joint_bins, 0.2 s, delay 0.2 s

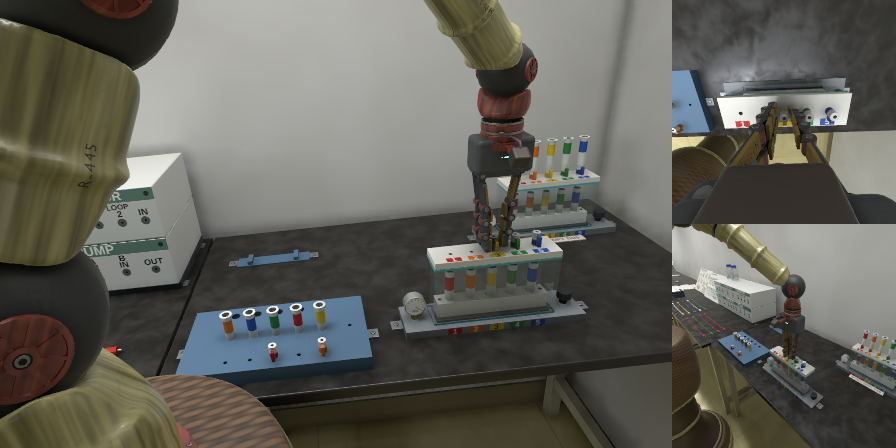R joints 66 29 26 73 0 52 -50, 298 -614 973, 0 1 -100, -29 -96 -1, 22. Torso joints 257. Base. Camera -278 -142 1352, 86 -28 -43, -35 -93 -9

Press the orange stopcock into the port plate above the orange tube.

128 125 127 128 128 132 128 42 128 128 128 128
